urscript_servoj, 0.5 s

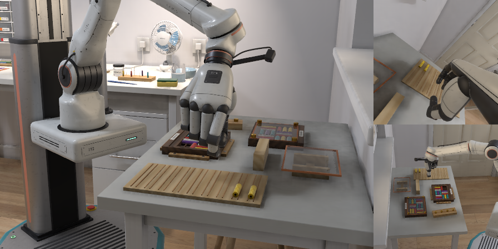R joints -2 28 85 -57 66 63, 734 -80 55, -2 1 -100, 49 -87 -2, 26, tips 23 34 155, 24 99 156, 9 62 106, -14 57 92, -31 55 84. Torso joints 313. Base. Camera 1339 -788 377, -68 68 -27, 71 71 1
servoj([-0.0389, 0.4821, 1.4776, -0.9992, 1.1605, 1.1038])
rq_move(207)
set_thumb([0.023, 0.034, 0.155])
set_index([0.024, 0.099, 0.156])
set_middle([0.009, 0.062, 0.106])
set_ring([-0.014, 0.057, 0.092])
set_little([-0.031, 0.055, 0.084])
set_torso([0.313])
set_base([0.000, 0.000, 0.0000])

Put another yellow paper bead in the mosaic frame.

servoj([0.0398, 0.7920, 1.0423, -0.9682, 1.2106, 0.9418])
set_thumb([0.023, 0.033, 0.155])
set_index([0.024, 0.099, 0.157])
set_ring([-0.014, 0.057, 0.094])
set_little([-0.030, 0.056, 0.084])
